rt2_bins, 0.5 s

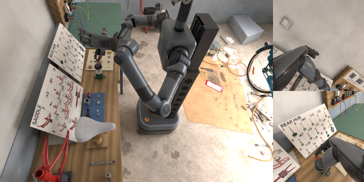R 583 -13 994, 46 56 -70, 57 -78 -25, 2, tips 14 34 123, 25 59 126, 6 45 64, -13 42 57. L 549 169 1320, 39 -91 -16, -92 -38 -8, 96, tips 17 13 122, 29 -106 123, 6 -107 125, -18 -107 121. Base. Camera 417 870 1754, -10 -60 -79, -99 7 7

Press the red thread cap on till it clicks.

0 106 118 148 128 128 128 194 129 116 128 129 140 128 128 128 133 128 128 132 128 128 128 128 128 128 0 128 128 128 128 128 128 128 128 128 128 128 128 128 128 128
